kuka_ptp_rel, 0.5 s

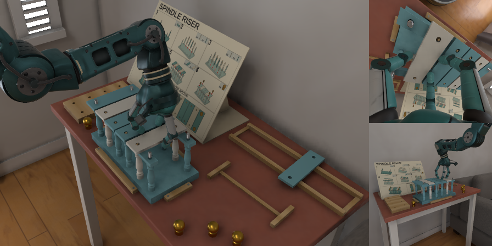R joints -7 24 71 -27 -96 -91, 511 38 147, -2 22 -97, -9 97 22, 55, tips 0 -51 153, 25 15 152, -24 14 152. Torso joints 823. Base. Camera 161 -638 763, 43 66 -62, 84 -54 1

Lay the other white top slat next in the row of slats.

PTP_REL {A1 0.64, A2 -0.21, A3 2.38, A4 -0.10, A5 -1.63, A6 -1.56}
GRIP(56.1)
SET_index({index_x -1.0, index_y -0.8, index_z 0.9})
SET_middle({middle_x 0.4, middle_y 0.4, middle_z 1.0})
